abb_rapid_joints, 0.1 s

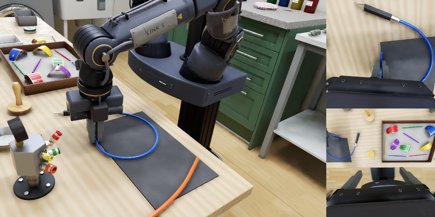R joints -32 33 10 69 -20 92 43, 445 5 260, 0 0 -100, 0 -100 0, 110. L joints 16 50 18 66 -31 69 -97, 589 275 16, -3 -9 -100, -96 27 1, 5. Torso joints 403. Camera 855 748 416, -62 -61 -50, -74 66 11
T_ROB_R: MoveAbsJ [-32.3,32.7,9.6,69.4,-20.2,91.9,42.7], vmax, fine, tool0;
T_ROB_R: g_MoveTo 110.0;
T_ROB_L: MoveAbsJ [16.1,49.9,17.8,65.7,-31.0,69.4,-97.4], vmax, fine, tool0;
T_ROB_L: g_MoveTo 4.7;
Set_torso [402.6];

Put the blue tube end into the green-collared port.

T_ROB_L: MoveAbsJ [15.9,49.5,17.7,65.6,-30.6,69.8,-96.1], vmax, fine, tool0;
T_ROB_L: g_MoveTo 0.1;
